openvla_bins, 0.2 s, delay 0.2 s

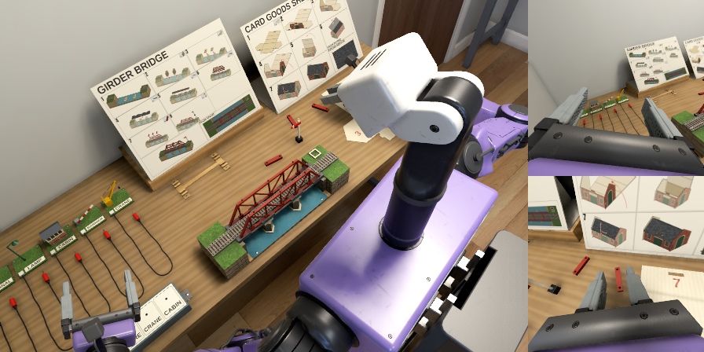R 207 -257 1272, -64 4 77, 51 -73 46, 36. L -306 202 734, -38 -67 64, 90 -10 42, 94. Base. Camera 964, -9 -58 -81

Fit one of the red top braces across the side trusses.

122 134 143 127 129 128 97 128 128 128 128 128 128 255 128 128 128
